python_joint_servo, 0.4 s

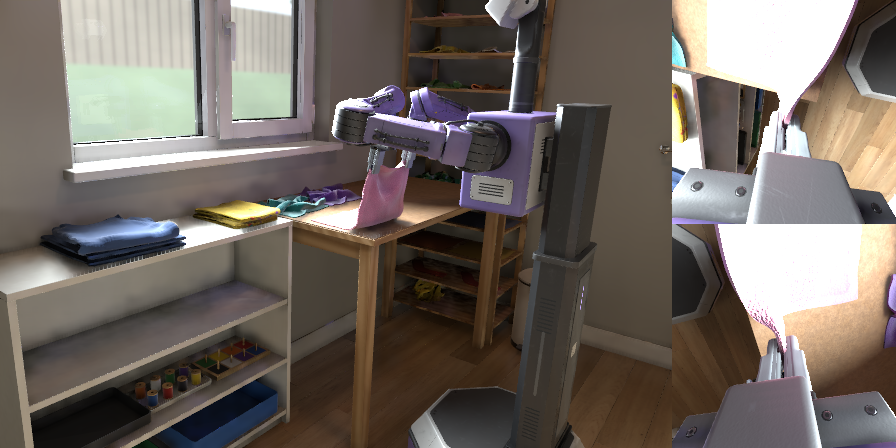R joints 90 44 105 119 -50 -125 29, 448 -121 983, 19 0 -98, 98 -3 19, 7. L joints 101 36 94 113 -51 -114 23, 454 74 985, 19 0 -98, -98 3 -19, 6. Torso joints 684. Base. Camera -434 1481 1243, 57 -78 -25, -80 -59 3
right.servo_j([1.574, 0.769, 1.833, 2.074, -0.867, -2.183, 0.503])
right.gripper.move(0.007)
left.servo_j([1.760, 0.633, 1.640, 1.979, -0.887, -1.997, 0.407])
left.gripper.move(0.006)
torso.move(0.684)
base.move(0.000, 0.000, 0.000)

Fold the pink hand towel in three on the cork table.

right.servo_j([1.502, 0.805, 1.810, 2.159, -0.885, -2.139, 0.532])
right.gripper.move(0.006)
left.servo_j([1.700, 0.660, 1.609, 2.064, -0.901, -1.957, 0.445])
